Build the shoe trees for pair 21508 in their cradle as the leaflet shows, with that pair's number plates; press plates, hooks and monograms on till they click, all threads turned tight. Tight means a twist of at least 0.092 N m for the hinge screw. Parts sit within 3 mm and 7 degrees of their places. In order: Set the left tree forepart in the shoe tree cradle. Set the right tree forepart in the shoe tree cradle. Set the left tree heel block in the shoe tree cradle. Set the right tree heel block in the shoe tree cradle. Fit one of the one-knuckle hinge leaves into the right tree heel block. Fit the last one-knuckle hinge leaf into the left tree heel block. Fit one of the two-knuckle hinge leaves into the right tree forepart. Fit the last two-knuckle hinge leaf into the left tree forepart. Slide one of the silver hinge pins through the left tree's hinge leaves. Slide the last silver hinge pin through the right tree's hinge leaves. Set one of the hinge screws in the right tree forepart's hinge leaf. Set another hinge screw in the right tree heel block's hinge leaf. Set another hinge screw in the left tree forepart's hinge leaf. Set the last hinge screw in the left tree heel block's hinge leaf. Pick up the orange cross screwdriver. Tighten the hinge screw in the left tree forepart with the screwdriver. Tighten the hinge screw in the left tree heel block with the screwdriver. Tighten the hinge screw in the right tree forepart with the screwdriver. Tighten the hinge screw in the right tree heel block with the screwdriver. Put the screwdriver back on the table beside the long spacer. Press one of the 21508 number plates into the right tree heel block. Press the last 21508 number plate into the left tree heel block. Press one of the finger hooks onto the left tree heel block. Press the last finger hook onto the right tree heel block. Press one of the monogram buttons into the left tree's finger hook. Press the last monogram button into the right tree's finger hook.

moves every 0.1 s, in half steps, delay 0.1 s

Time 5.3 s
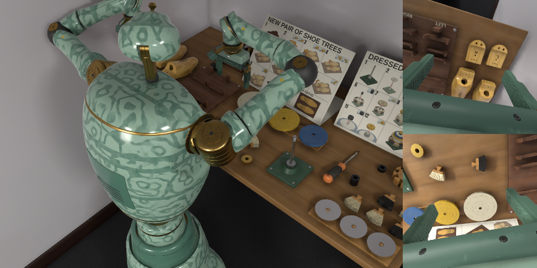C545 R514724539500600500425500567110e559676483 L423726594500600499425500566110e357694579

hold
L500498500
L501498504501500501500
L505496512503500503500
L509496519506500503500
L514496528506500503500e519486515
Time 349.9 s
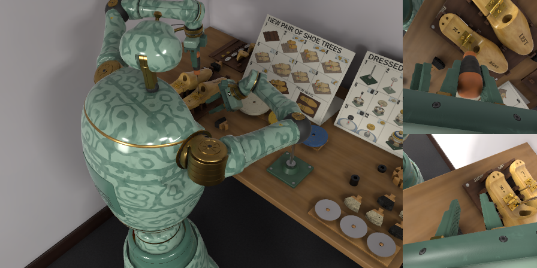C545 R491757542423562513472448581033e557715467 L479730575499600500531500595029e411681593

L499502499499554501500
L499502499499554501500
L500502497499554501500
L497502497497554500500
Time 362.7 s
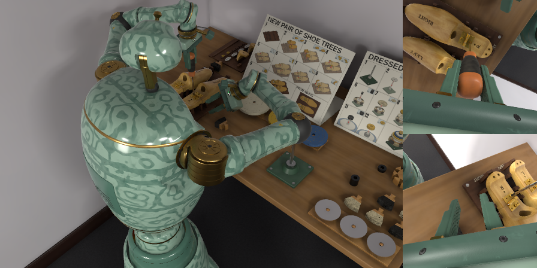C545 R491757542423562513472448581033e557715467 L475729570500600500440500420029e411696595

L499504499499528501500
hold
hold
L500496497499484501500
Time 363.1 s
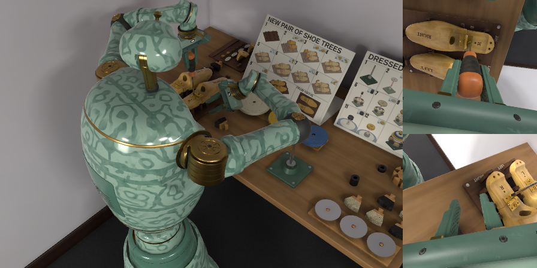C545 R491757542423562513472448581033e557715467 L475729571500600500424500435029e412698595

L500488497499464501500
L499488499500432500500
L499492499500402500500
L499496499500388500500
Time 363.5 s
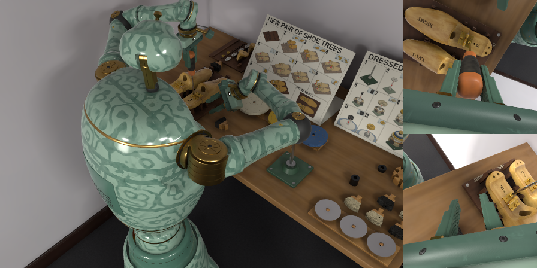C545 R491757542423562513472448581033e557715467 L475727570499600500453500412029e411694595

L500498500500386500500
L500500500500386500500
L499498499500386500500
L499498499500384500500
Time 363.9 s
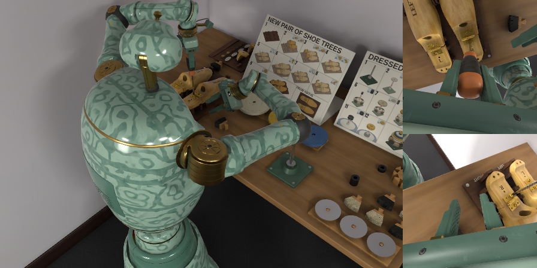C545 R491757542423562513472448581033e557715467 L475727570500600499534500406029e409688594

L499498499500384500500
L499498499501386501500
L500498500501384501500
L500498500500384500500
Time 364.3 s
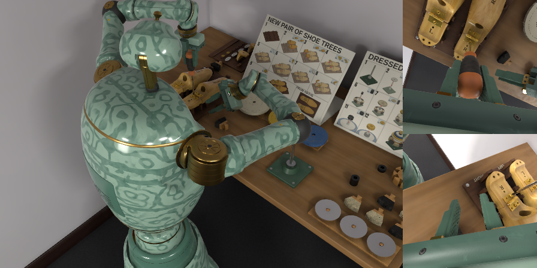C545 R491757542423562513472448581033e557715467 L475727570499600500593501463029e408683593

L499498499500384500500
L499498499500384500500
L499498499500386500500
L499498499500384500500
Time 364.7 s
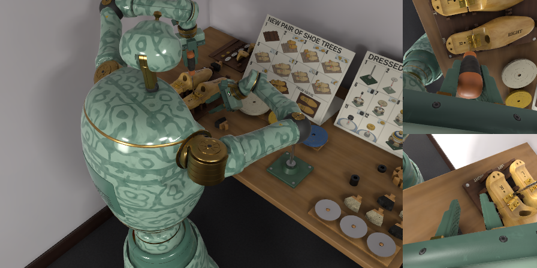C545 R491757542423562513472448581033e557715467 L475727570500600500589500546029e407678591

L499498499500386500500
L500498500500386500500e498466486
L500498500500386500500
L500498500500384500500
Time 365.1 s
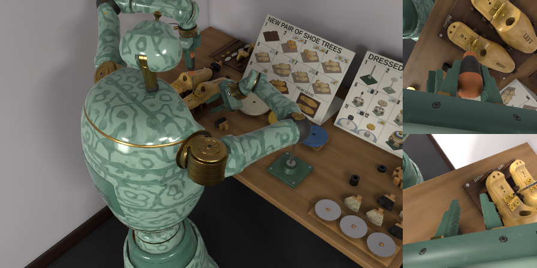C545 R491757542423562513472448581033e557715467 L475727570499600500525500597029e406672589

L500498497500384500500
L500498497500384500500e499490496
L499498499500392500500e499502501
L500506500499432499500
